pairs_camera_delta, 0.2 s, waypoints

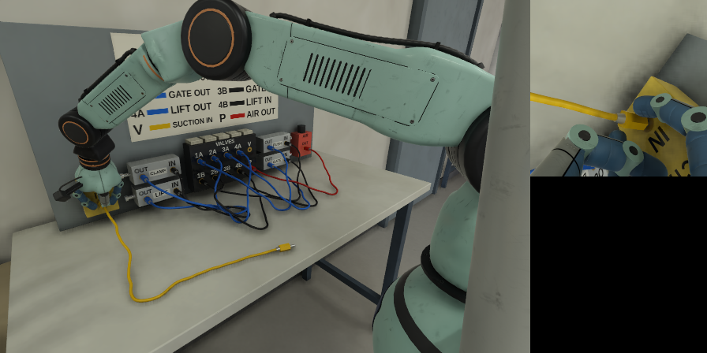R -415 76 714, -25 72 65, -57 -65 50, 34, tips 0 28 102, 21 12 146, -20 11 146. Base. Camera 413, -1 -93 -37

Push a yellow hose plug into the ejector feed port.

position x=+5 y=+2 z=-4 rotation rx=+1.1 ry=-0.3 rz=+0.7 grip=+1 thumb thumb_x=+0 thumb_y=+0 thumb_z=+0 index index_x=+0 index_y=-1 index_z=+0 middle middle_x=+1 middle_y=+1 middle_z=+0 | base forward=+0 left=+0 turn_left=+0.0
